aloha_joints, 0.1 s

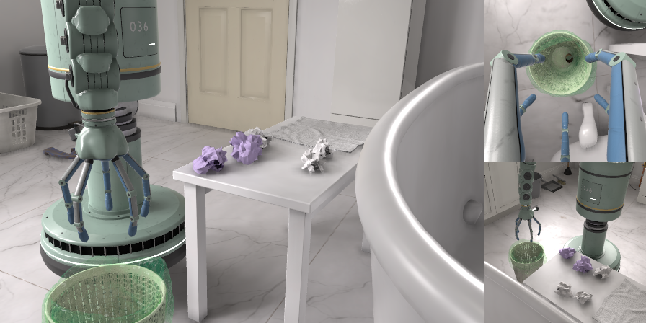R joints 58 33 -7 17 -10 4 -63, 324 -324 441, 1 -1 -100, 88 47 1, 131, tips 0 -72 191, 69 -22 192, 42 58 192, -42 57 192, -69 -22 192. Torso joints 65. Camera 985 -906 856, -49 81 -32, 85 52 1
[1.012, 0.577, -0.125, 0.298, -0.166, 0.071, -1.093, 0.72, 0.000, -0.072, 0.191, 0.069, -0.022, 0.192, 0.042, 0.058, 0.192, -0.042, 0.057, 0.192, -0.069, -0.022, 0.192, 0.065]

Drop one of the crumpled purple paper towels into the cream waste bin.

[1.119, 0.523, -0.262, 0.342, 0.046, 0.067, -1.190, 0.69, 0.000, -0.070, 0.192, 0.065, -0.021, 0.192, 0.040, 0.054, 0.192, -0.040, 0.054, 0.192, -0.065, -0.022, 0.192, 0.065]
